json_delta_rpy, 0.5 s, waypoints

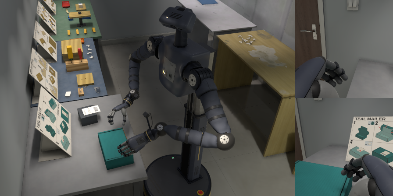R 410 -113 119, 37 60 -71, 93 -18 32, 59, tips 15 10 125, 21 83 126, 4 86 125, -13 83 122, -28 70 109. L 504 199 232, 45 -53 -72, -88 -39 -26, 40, tips 15 -19 125, 21 -74 125, 4 -74 125, -12 -75 122, -28 -76 109. Base. Camera 889 1215 1327, -37 -72 -59, -89 47 -1

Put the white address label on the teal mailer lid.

{"right": {"position": {"x": -16.0, "y": -106.4, "z": 20.3}, "rotation": {"roll": -10.3, "pitch": -10.9, "yaw": 0.8}, "grip": 0.24, "thumb": {"thumb_x": 0.0, "thumb_y": 17.1, "thumb_z": -0.1}, "index": {"index_x": 0.0, "index_y": -15.9, "index_z": -0.1}, "middle": {"middle_x": 0.0, "middle_y": -20.4, "middle_z": 0.1}, "ring": {"ring_x": 0.1, "ring_y": -15.8, "ring_z": -0.1}, "little": {"little_x": 0.0, "little_y": -3.3, "little_z": 0.0}}, "left": {"position": {"x": 20.3, "y": 12.5, "z": 79.9}, "rotation": {"roll": 0.0, "pitch": -5.4, "yaw": -16.9}, "grip": 0.41, "thumb": {"thumb_x": -0.2, "thumb_y": 0.1, "thumb_z": -0.7}, "index": {"index_x": 0.0, "index_y": -0.1, "index_z": 0.0}, "middle": {"middle_x": 0.0, "middle_y": -0.1, "middle_z": 0.0}, "ring": {"ring_x": 0.0, "ring_y": -0.1, "ring_z": 0.0}, "little": {"little_x": 0.1, "little_y": -0.2, "little_z": 0.0}}, "base": {"forward": 0.0, "left": -0.1, "turn_left": 0.0}}
